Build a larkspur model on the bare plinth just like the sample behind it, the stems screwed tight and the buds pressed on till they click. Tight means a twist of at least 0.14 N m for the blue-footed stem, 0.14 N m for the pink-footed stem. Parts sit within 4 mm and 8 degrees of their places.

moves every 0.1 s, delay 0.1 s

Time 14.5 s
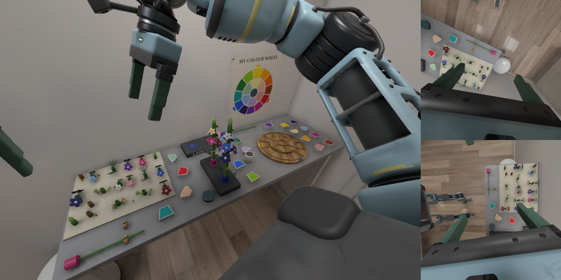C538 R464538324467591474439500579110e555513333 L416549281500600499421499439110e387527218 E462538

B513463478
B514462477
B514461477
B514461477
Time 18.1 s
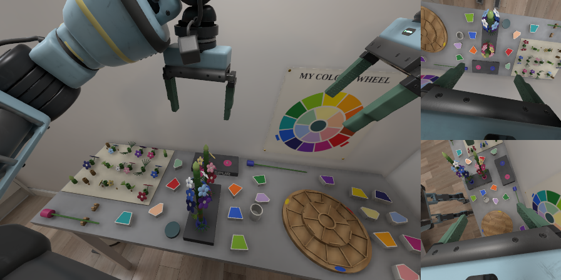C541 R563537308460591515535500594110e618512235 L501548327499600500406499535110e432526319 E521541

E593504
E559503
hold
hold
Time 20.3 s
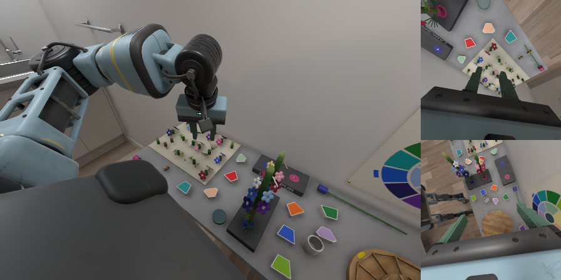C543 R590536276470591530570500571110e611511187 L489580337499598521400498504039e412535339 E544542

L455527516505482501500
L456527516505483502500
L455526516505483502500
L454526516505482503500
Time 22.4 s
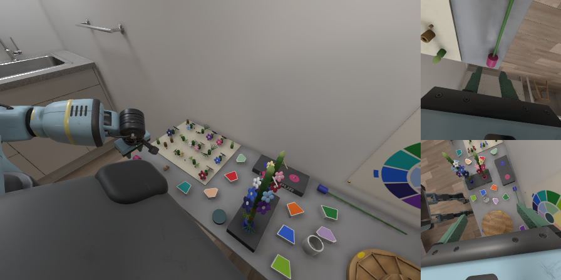C543 R590536276470591530570500571110e611511187 L420621360462588528439499421039e377547311 E544542

L501518501500501501500
L501517500
L500515499
L500512500
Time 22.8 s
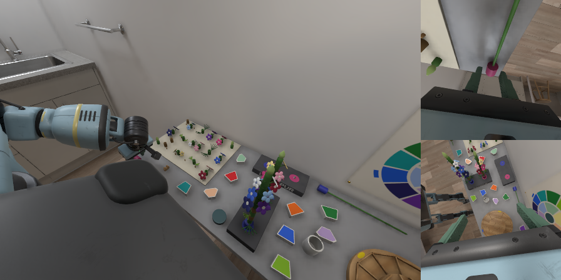C543 R590536276470591530570500571110e611511187 L420627360462588528438498421039e378547314 E544542

L500507500
hold
hold
L500500500500500500462
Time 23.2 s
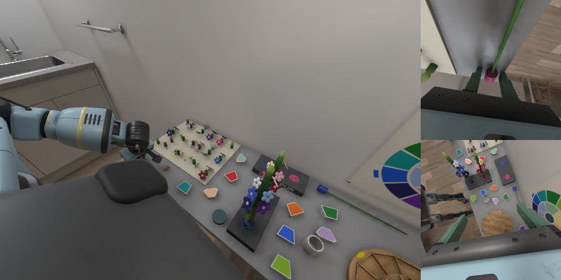C543 R590536276470591530570500571110e611511187 L420631360462588528438498421039e379547315 E544542

hold
hold
hold
hold
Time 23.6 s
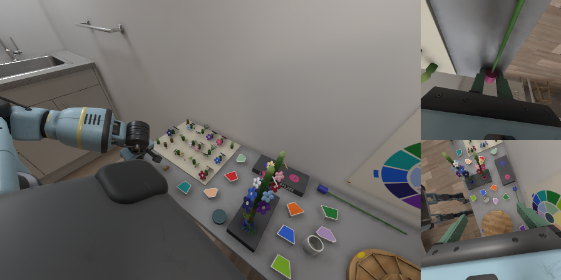C543 R590536276470591530570500571110e611511187 L420631360462588528438498421024e380547315 E544542

hold
L500490500
L502479499499500499500e493501492
L513474497498499496500e497502495
L526475496496498493500e503502503
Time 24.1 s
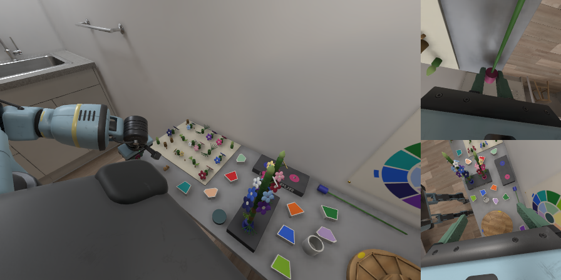C543 R590536276470591530570500571110e611511187 L422623360464589527439499421024e378547313 E544542

L541485494493498490500e512501514
L551496492491497487500
L556500492490497485500
L557500491490497485500
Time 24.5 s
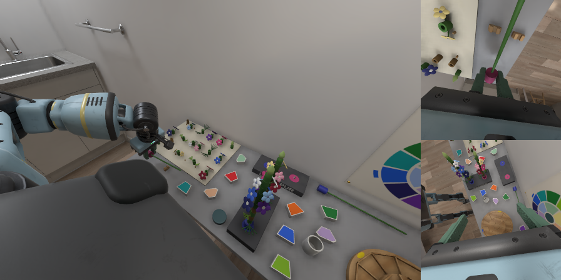C543 R590537276470591530570500571110e611511187 L443620357480597514442500419024e385547321 E544542

L557500490490496485500
L557499491490496484500
L557499491490497484500
L557499491490497484500
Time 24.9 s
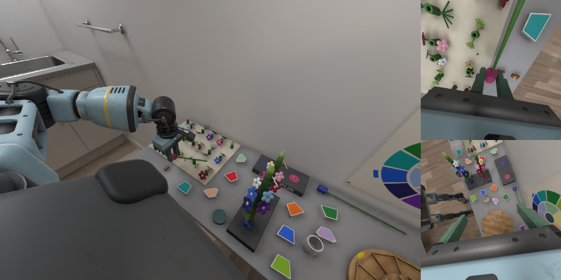C543 R590536276470591530570500571110e611511187 L468620353501600499447500415024e395546330 E544542

L558499491490497484500
L557499491490497484500e526498516
L557498491491496484500
L557497492492496484500
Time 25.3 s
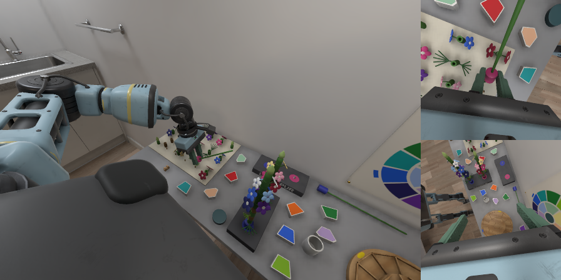C543 R590536276470591530570500571110e611511187 L493619349525596485451499413024e407546337 E544542

L557498491492497483500
L558497492492497483500
L557497492493497483500
L557497493493496483500e527510508
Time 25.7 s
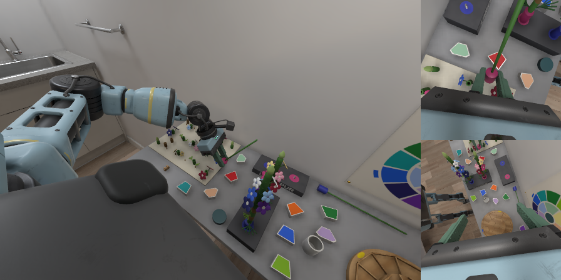C543 R590536276470591530570500571110e611511187 L518618345547585476455500411024e419549342 E544542

L556497493493496483500e529511507
L556496493493496483500e529516505
L556496493493497483500e530520503
L555497493493497483500e531524501
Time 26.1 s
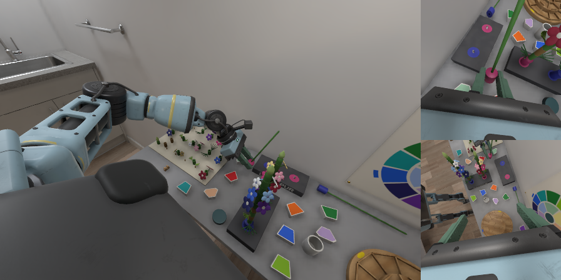C543 R590536276470591530570500571110e611511187 L542617341568567470460500408024e433556345 E544542

L550497494493496484500
L542497495494497487500
L530497497497498490500
L520499498498498494500
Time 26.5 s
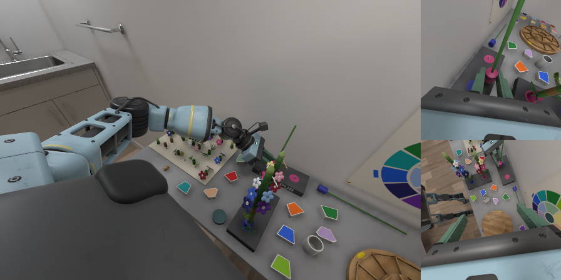C543 R590536276470591530570500571110e611511187 L561615339580550468464499407024e443566344 E544542

L510500499499499497500
hold
hold
L509502496
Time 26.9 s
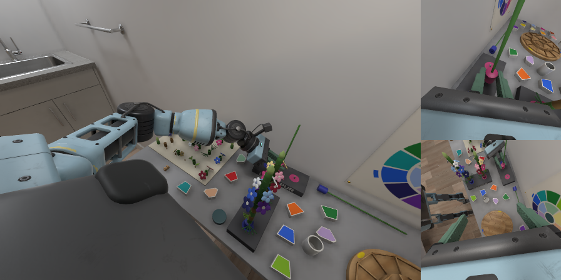C543 R590536276470591530570500571110e611511187 L563615339582548468464499407024e445567343 E544542

L520504492
L527505490
L528506490499499500500
L523507492
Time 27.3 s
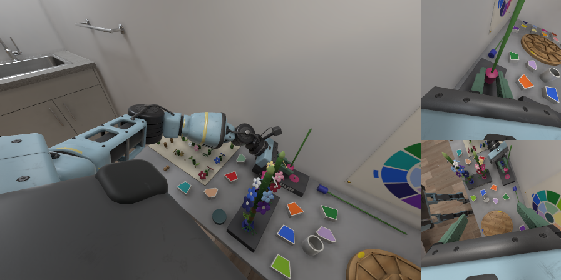C543 R590536276470591530570500571110e611511187 L572617335582548468464499407024e452569342 E544542

L515507494
L508508497
L503509499
L500509500
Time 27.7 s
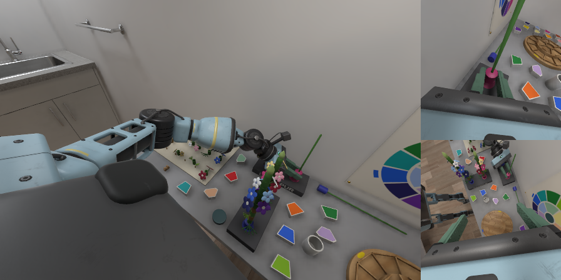C543 R590536276470591530570500571110e611511187 L578621333582548469465498406024e460572340 E544542

L500508500
hold
hold
hold
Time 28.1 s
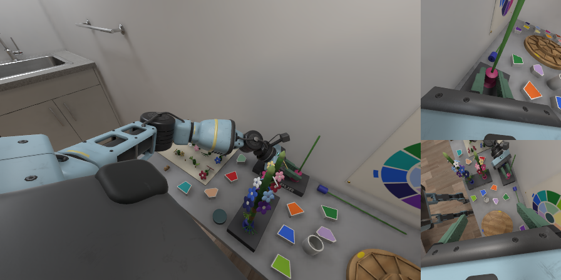C542 R590536276470591530570500571110e611511187 L578621333583547468465498406024e460573340 E544542

L500504500
L500501500
L499499500
hold
L499501500
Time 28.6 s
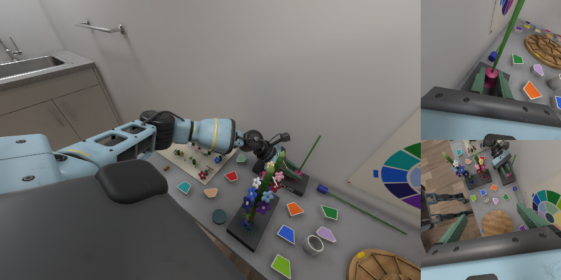C543 R590536276470591530570500571110e611511187 L578621333582548469465498406024e459572340 E544542

L499503500
hold
L500503500
hold
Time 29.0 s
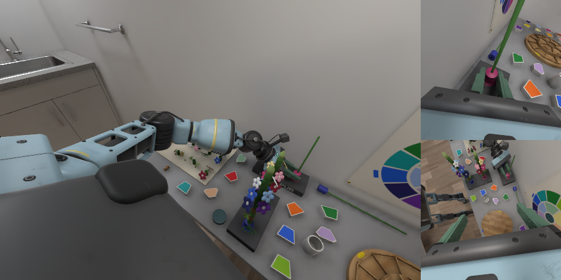C543 R590536276470591530570500571110e611511187 L578622333582548469465498406024e459573340 E544542

L500500500
hold
L500501500
L500503500
hold
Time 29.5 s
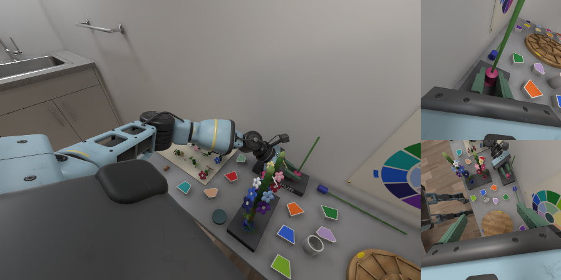C543 R590536276470591530570500571110e611511187 L578623333582548468465498406024e459573340 E544542

hold
L500502500500500500514
hold
hold
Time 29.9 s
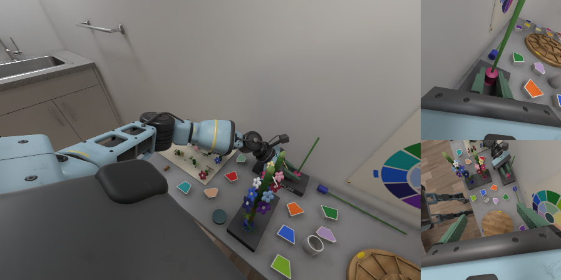C543 R590536276470591530570500571110e611511187 L577623333582548469465498406038e459573340 E544542

hold
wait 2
L493496503
L485491506
L477486509
